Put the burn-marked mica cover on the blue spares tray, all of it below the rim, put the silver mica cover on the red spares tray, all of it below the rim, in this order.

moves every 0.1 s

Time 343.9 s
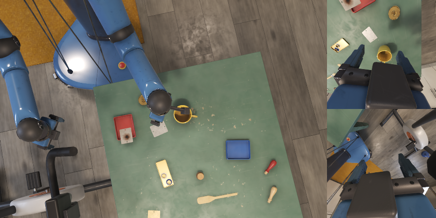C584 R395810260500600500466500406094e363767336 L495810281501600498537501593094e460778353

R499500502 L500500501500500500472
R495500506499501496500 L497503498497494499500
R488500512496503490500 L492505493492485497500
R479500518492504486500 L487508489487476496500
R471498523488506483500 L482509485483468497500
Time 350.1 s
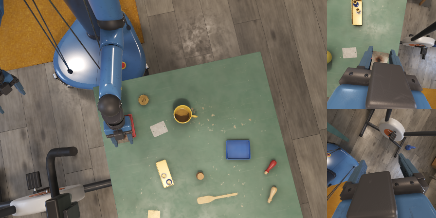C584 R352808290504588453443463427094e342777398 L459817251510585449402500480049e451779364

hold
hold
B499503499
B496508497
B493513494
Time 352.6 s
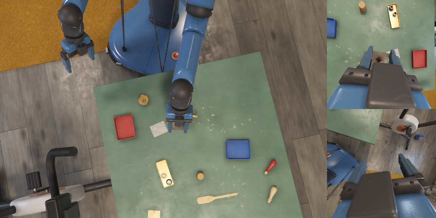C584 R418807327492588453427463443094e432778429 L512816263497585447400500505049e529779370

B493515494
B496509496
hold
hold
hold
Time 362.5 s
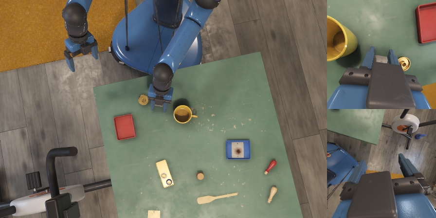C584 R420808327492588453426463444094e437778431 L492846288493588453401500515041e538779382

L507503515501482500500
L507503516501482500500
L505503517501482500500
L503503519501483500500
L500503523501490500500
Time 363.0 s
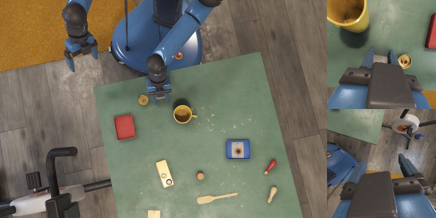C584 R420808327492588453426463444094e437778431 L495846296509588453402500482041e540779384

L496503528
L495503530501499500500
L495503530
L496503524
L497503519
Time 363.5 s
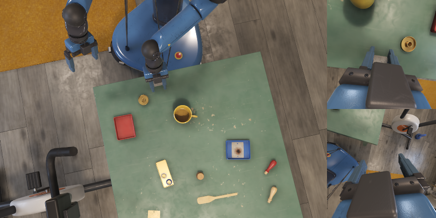C584 R420808327492588453426463444094e437778431 L492846310510588453402500479041e547778387

L498503514
L499502508501500500538
L500497504
L500491503
L498487513
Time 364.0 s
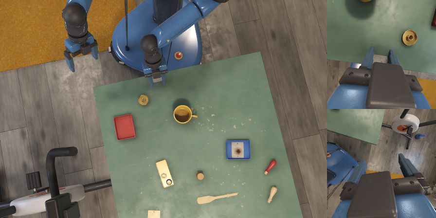C584 R420808327492588453426463444094e437778431 L491844314510588454402500479049e549778388

L495488524
L495493524
L496498519
L498500511
L498500504
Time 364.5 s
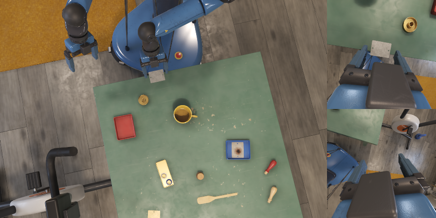C584 R420808327492588453426463444094e437778431 L489841325510588454402500479079e554777387

hold
hold
hold
L500507501
L500515501
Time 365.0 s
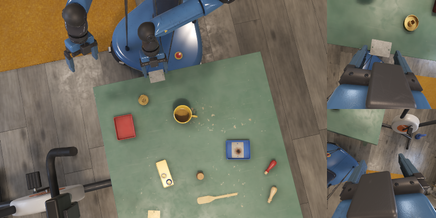C584 R420808327492588453426463444094e437778431 L489843325510588454402500479079e554777387

L500514500
L500509500
hold
L500501501
L500500501500501500482
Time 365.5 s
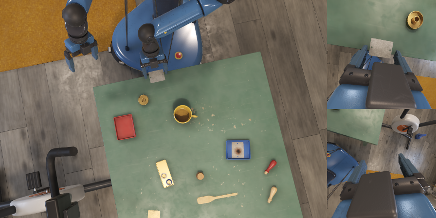C584 R420808327492588453426463444094e437778431 L489846325510588454402500479079e553777387

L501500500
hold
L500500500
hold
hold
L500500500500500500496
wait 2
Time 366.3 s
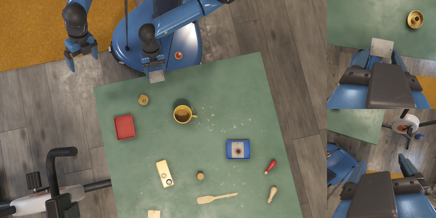C584 R420808327492588453426463444094e437778431 L489846325510588454402500479063e553777387

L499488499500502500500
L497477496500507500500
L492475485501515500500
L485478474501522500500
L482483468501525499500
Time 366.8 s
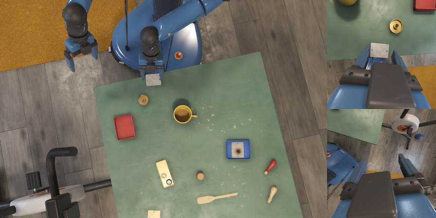C584 R420808327492588453426463444094e437778431 L484836317498589454400500506061e552777389

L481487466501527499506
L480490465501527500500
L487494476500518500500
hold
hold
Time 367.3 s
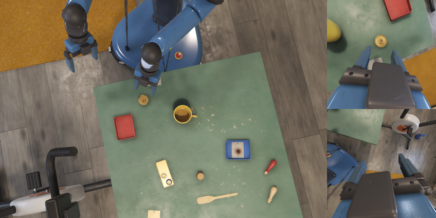C584 R420808327492588453426463444094e437778431 L478832305484590458407501537061e544779386

hold
L504504502499495500481
L508509503499489500500
L510512504499486501500
L512513504498484501500
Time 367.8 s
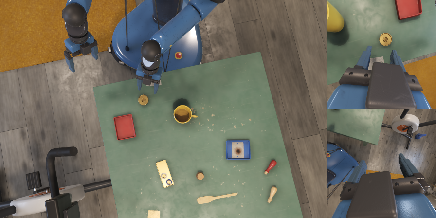C584 R420808327492588453426463444094e437778431 L481836306491589455402500520049e545779387

L512514505498484500500
L511514505498485500500
L509515504498486501500
L506516503498487501500
L502513501499492500500
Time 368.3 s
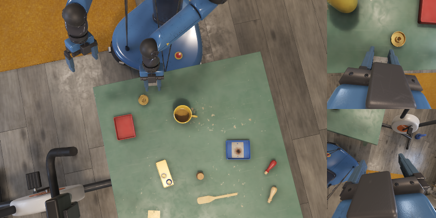C584 R420808327492588453426463444094e437778431 L486845309503587450400500494042e546778387

L501508501
L500503503
L501503507501498500500
L502503510501493500500
L503503511501490500500
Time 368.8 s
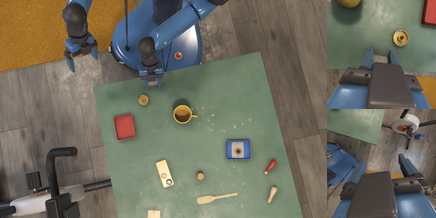C584 R420808327492588453426463444094e437778431 L486845311507586450401500486042e546779386

L502503510502491500500
L501503508502494500500
L500503506
L501502504501499500537
L501496502
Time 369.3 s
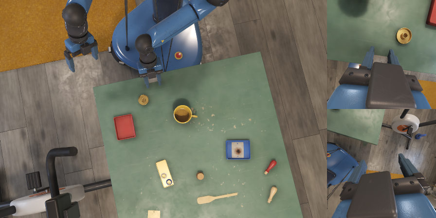C584 R420808327492588453426463444094e437778431 L487845314511587451402500478042e546779385

L500490503
L497487513
L495488524
L495493524
L496498519
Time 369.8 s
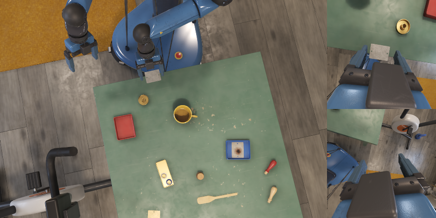C584 R420808327492588453426463444094e437778431 L485840323511587451402500478079e550778385

L498500511
L499500504
hold
hold
L501509501
L502517501
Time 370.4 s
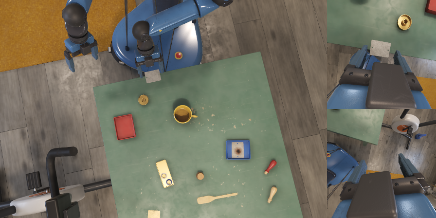C584 R420808327492588453426463444094e437778431 L485842325511587452402500478079e551778385

L502515501
L501509500
L500505500
hold
hold
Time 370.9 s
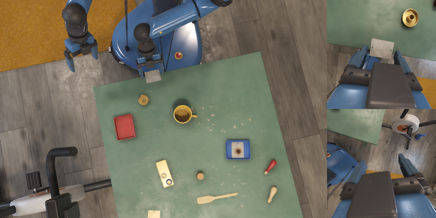C584 R420808327492588453426463444094e437778431 L485847325511587452402500478079e550778385

L500499500500500500482
hold
hold
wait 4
L500500500500500500496
hold
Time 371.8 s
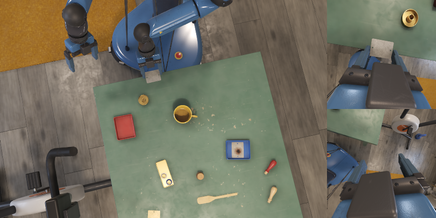C584 R420808327492588453426463444094e437778431 L485847325511587452402500478063e550778385

hold
L499488499500503500500
L497477496500507500500
L493475486501515500500
L488478475501523500500
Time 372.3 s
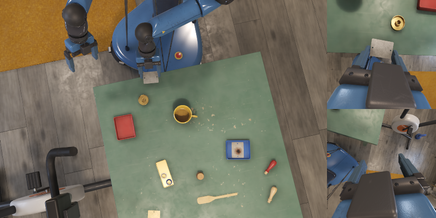C584 R420808327492588453426463444094e437778431 L483838321502588452400500496063e552778386

L484483468501526499500
L482487466501526499500
L482489465501526499500
L483492465500527500500
L483494466500527500500
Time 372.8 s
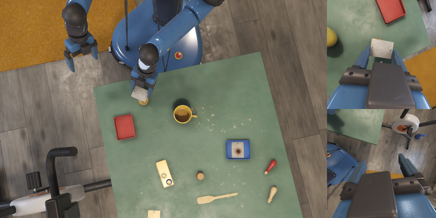C584 R420808327492588453426463444094e437778431 L473832301479589458411501545063e542779384

L484496466500527499500
L484497466501527499500
L484497466501526499500
L483496466501526499500
L484496467501527499500
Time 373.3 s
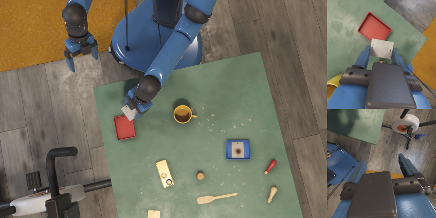C584 R420808327492588453426463444094e437778431 L464830282463590475445500583063e529779367

L485494467500527499500
L486493469500525500500
L489494475501520500500
L492495482500514499500
L496496490500508499500
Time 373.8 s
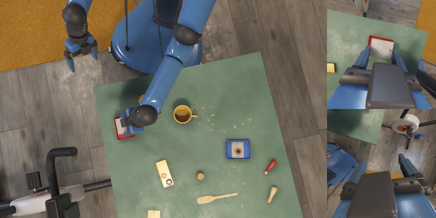C584 R420808327492588453426463444094e437778431 L458827268457590491480500598063e519772346

L498498497
L500499499
hold
L500500500
hold
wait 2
